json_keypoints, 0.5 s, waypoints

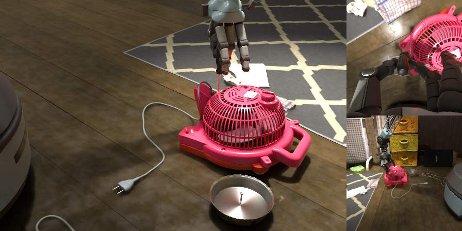R 843 255 225, 0 -3 -100, 19 -98 3, 19, tips 0 -26 175, 30 100 175, 0 17 177, -30 94 176. Camera 544 -824 707, 12 84 -53, 99 -14 1
{"arm": {"points": [843.0, 258.6, 344.7, 839.7, 274.0, 224.1, 847.2, 235.6, 225.4], "thumb": [0.0, -25.6, 175.3], "index": [30.3, 99.6, 174.8], "middle": [0.0, 16.8, 176.8], "ring": [-30.3, 94.5, 175.8]}}

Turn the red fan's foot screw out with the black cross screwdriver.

{"arm": {"points": [847.0, 259.0, 340.8, 845.1, 267.0, 220.5, 849.7, 243.3, 221.3], "thumb": [0.0, -11.0, 170.1], "index": [30.3, 99.4, 174.9], "middle": [0.0, -5.6, 166.9]}}
